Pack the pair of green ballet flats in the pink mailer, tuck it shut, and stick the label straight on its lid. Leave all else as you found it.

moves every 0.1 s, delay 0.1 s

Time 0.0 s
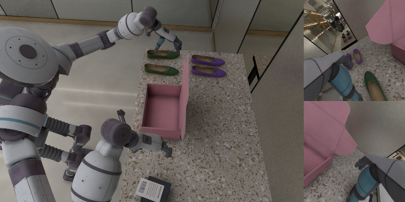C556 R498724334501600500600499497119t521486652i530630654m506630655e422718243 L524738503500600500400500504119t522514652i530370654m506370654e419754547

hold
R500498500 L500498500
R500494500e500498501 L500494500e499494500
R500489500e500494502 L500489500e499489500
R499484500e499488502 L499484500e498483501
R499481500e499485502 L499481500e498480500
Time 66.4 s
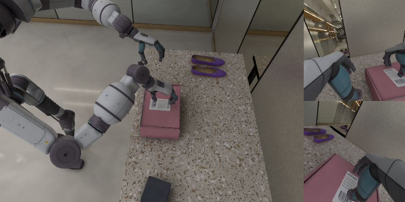C556 R515739412502600500600498493061t521517653i530599655m506598654e413712329 L501725470523588457403523496066t521485653i530399655m506399654e384693577

R500501500
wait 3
R492509498500501500500
R486517496500502500500
R488520496500502500500
R496514498
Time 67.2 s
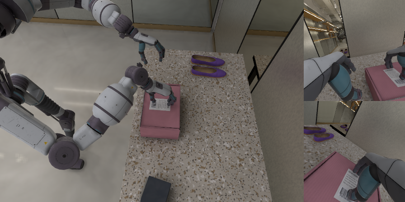C556 R512742412502600500600498492061t521517653i530599655m506598654e411714328 L501725470523588457403523496066t521485653i530399655m506399654e384693577

R500510499
R500509500
hold
R500508500
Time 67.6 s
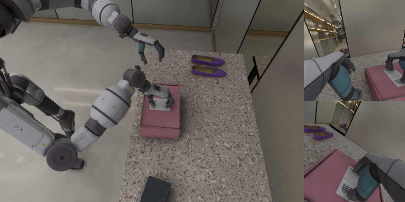C556 R511745411504600500599496491060t521517653i529598654m506598654e409716328 L501725470523588457403523496066t521485653i530399655m506399654e384692577

R500503500
R500497499t500501500
R500486496500500502500
R498476491502500500500i501499500e502489490
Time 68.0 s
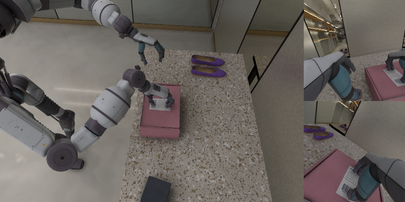C556 R511745411504600500600496491061t521517653i530599655m506598654e409716327 L501725470522588457403523496066t521485653i530399655m506399654e384693577

R493472479504501498500i500499500e492491476
R487478465507501496500e478497463
R483485453509501495500e464503452
R481487445511501494500e454502446
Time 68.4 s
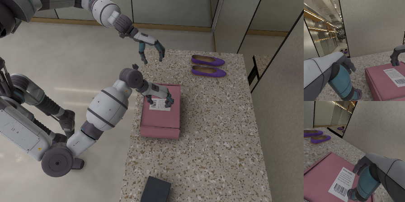C556 R509735404506600505599494490059t521518653i530598655m506598654e405714319 L501725470523588457403523496066t521485653i530399655m506399654e384692577

R479489441512501493500e447500444
R479490441512502493500e443496445
R479490441512502493500
R480488442512502493500
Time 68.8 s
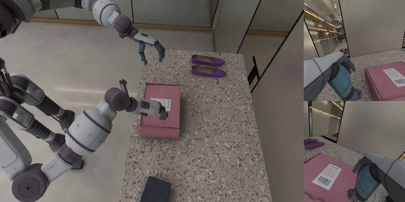C556 R501730381516597520598486487059t521518653i530598655m506598654e385714297 L501725470523588457403523497066t521485653i530399655m506399654e384693577

R480491444511501493500
R482492448510501494500
R486494460508501495500
R491495473506501497500e472484480
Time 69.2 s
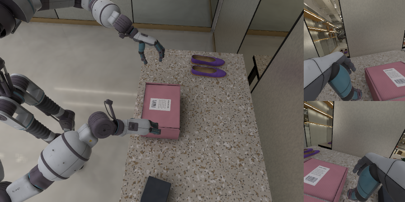C556 R493725360526590533596479482059t521518653i530598655m506598654e362707279 L501725470523588457403523496066t521485653i530399655m506399654e384692577

R496498488
R499500496
hold
R500501500500500500500
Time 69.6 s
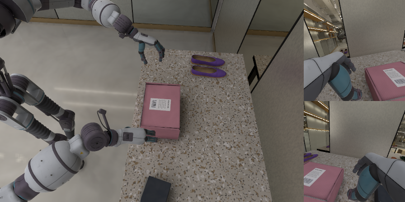C556 R491724353529588538595477481059t521518653i530598655m506598654e354703274 L501725470523588457403523496066t521485653i530399655m506399654e384692577

hold
hold
hold
hold
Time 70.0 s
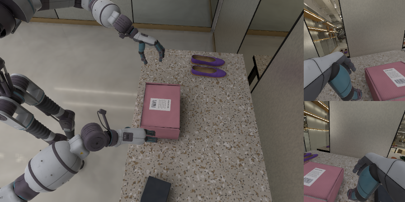C556 R491724353529588538595477480059t521518653i530598655m506598654e354703274 L501725470523588457403523496066t521485653i530399655m506399654e384692577

hold
hold
hold
hold
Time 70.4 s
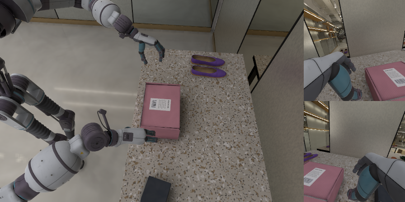C556 R491724353529588538595477480059t521518653i530598655m506598654e354703274 L501725470523588457403523496066t521485653i530399655m506399654e384692577

hold
hold
hold
hold
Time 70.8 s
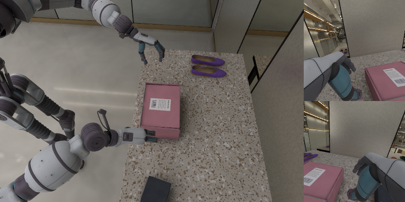C556 R491724353529588538595477480059t521518653i530598655m506598654e354703274 L501725470523588457403523496066t521485653i530399655m506399654e384692577

done
